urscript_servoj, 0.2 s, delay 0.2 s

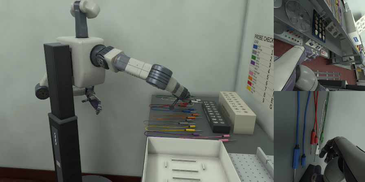R joints 25 83 -55 103 7 0 2, 553 -436 50, 76 -30 -58, 37 93 0, 10, tips 17 29 106, 18 65 108, 6 43 74, -10 40 66, -21 39 60. L joints -35 16 -11 125 79 -93 18, 98 27 15, -83 -56 -4, -51 73 46, 96, tips 15 12 123, 21 -106 124, 4 -106 125, -13 -107 122, -28 -104 102. Torso joints 770. Base. Camera -656 -1246 591, 64 70 -31, 74 -67 1
servoj([0.4429, 1.4549, -0.9652, 1.8024, 0.1249, -0.0053, 0.0360]) # right
rq_move(227) # right
set_thumb([0.017, 0.029, 0.106]) # right
set_index([0.018, 0.065, 0.108]) # right
set_middle([0.006, 0.043, 0.074]) # right
set_ring([-0.010, 0.040, 0.066]) # right
set_little([-0.021, 0.039, 0.060]) # right
servoj([-0.6029, 0.2821, -0.2000, 2.1793, 1.3734, -1.6187, 0.3097]) # left
rq_move(0) # left
set_thumb([0.015, 0.012, 0.123]) # left
set_index([0.021, -0.106, 0.124]) # left
set_middle([0.004, -0.106, 0.125]) # left
set_ring([-0.013, -0.107, 0.122]) # left
set_little([-0.028, -0.104, 0.102]) # left
set_torso([0.770])
set_base([0.000, 0.000, 0.0000])

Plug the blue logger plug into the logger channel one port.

servoj([0.4447, 1.4097, -0.9666, 1.7503, 0.1175, -0.0111, 0.0294]) # right
rq_move(223) # right
set_thumb([0.017, 0.028, 0.106]) # right
set_index([0.017, 0.066, 0.108]) # right
set_middle([0.006, 0.044, 0.074]) # right
set_ring([-0.010, 0.041, 0.066]) # right
servoj([-0.6019, 0.2819, -0.2003, 2.1788, 1.3734, -1.6190, 0.3107]) # left
set_base([0.000, 0.000, -0.0002])
